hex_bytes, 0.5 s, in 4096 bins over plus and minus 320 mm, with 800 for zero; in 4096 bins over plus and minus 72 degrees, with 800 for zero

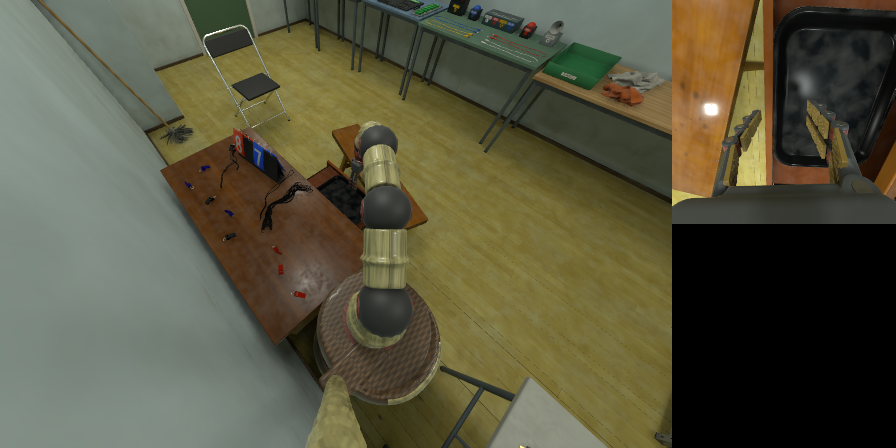R 125 978 839, 0 100 1, -69 1 -73, 74. Base. Camera 1074, 0 86 50, 100 0 0

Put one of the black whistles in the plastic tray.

6F3B1C6DA806804674AF7800801801
